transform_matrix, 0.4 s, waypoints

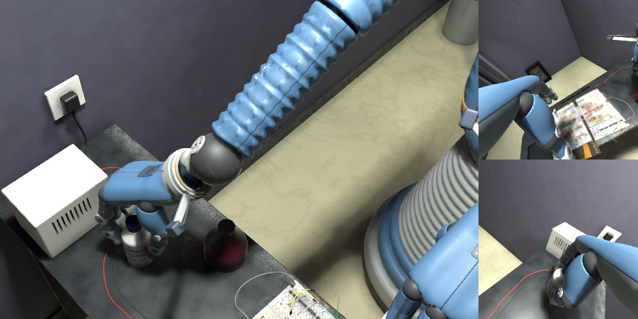R 920 -482 75, 17 5 -98, 26 -97 0, 50, tips 26 33 198, 37 108 200, 7 110 200, -21 109 194. L 767 -2 280, 0 0 -100, -100 0 0, 154, tips 26 17 196, 37 -167 199, 7 -168 200, -22 -169 194. Camera 1166 -14 982, -47 -40 -79, -69 73 4
right matrix: 0.951 0.260 0.167 0.920 0.256 -0.966 0.046 -0.482 0.174 -0.001 -0.985 0.075; gripper: 0.050; thumb: 0.026 0.033 0.198; index: 0.037 0.108 0.200; middle: 0.007 0.110 0.200; ring: -0.021 0.109 0.194
left matrix: 0.001 -1.000 -0.002 0.767 -1.000 -0.001 0.002 -0.002 -0.002 0.002 -1.000 0.280; gripper: 0.154; thumb: 0.026 0.017 0.196; index: 0.037 -0.167 0.199; middle: 0.007 -0.168 0.200; ring: -0.022 -0.169 0.194

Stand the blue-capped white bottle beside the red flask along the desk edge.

right matrix: 0.951 0.261 0.163 0.920 0.257 -0.965 0.047 -0.481 0.170 -0.003 -0.985 0.075; gripper: 0.033; thumb: 0.027 0.041 0.197; index: 0.037 0.104 0.199; middle: 0.007 0.109 0.199; ring: -0.022 0.104 0.194
left matrix: 0.000 -1.000 -0.002 0.767 -1.000 0.000 0.001 -0.002 -0.001 0.002 -1.000 0.280
